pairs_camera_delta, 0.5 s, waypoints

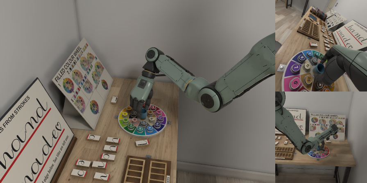R 25 93 1164, -2 81 59, -54 49 -68, 27, tips 19 24 149, 20 88 150, 8 53 90, -13 48 79. Base. Camera 815, 2 -81 -59

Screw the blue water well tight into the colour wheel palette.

position x=+0 y=+0 z=+0 rotation rx=-0.1 ry=+1.0 rz=+0.9 grip=-9 thumb thumb_x=+0 thumb_y=+7 thumb_z=+0 index index_x=+0 index_y=-6 index_z=+0 middle middle_x=+0 middle_y=+0 middle_z=+0 ring ring_x=+0 ring_y=+0 ring_z=+0 | base forward=+0 left=+0 turn_left=+0.0
